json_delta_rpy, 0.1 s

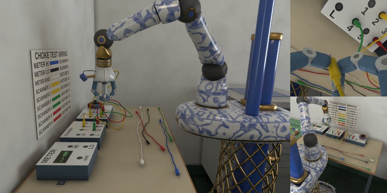R 549 122 993, 2 -12 -99, 18 -98 12, 6, tips 0 -20 131, 5 3 130, -6 3 130. Base. Camera 413 1010 1210, -3 -98 -21, -100 3 3

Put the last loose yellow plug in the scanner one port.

{"arm": {"position": {"x": 22.0, "y": -9.6, "z": -1.9}, "rotation": {"roll": -1.3, "pitch": -0.2, "yaw": 0.3}, "grip": 0.00}}
